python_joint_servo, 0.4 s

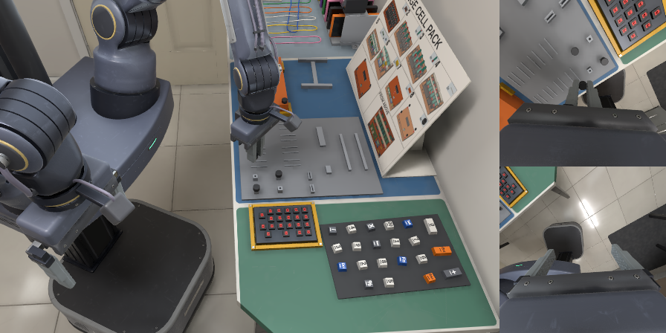R joints -20 -4 -16 116 -23 70 12, 327 -264 277, 0 0 -100, 0 -100 0, 110. L joints -9 38 2 116 -38 35 29, 400 136 76, 0 0 -100, -27 -96 0, 14. Torso joints 541. Base. Camera 629 -432 777, -25 58 -77, 92 40 1
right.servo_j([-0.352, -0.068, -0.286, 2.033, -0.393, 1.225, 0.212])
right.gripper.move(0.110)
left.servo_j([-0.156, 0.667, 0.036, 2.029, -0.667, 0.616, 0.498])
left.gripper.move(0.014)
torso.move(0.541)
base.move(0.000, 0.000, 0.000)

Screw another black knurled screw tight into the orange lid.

right.servo_j([-0.353, -0.068, -0.286, 2.032, -0.393, 1.226, 0.212])
left.servo_j([-0.203, 0.531, -0.213, 2.174, -0.522, 0.506, 1.063])
left.gripper.move(0.000)
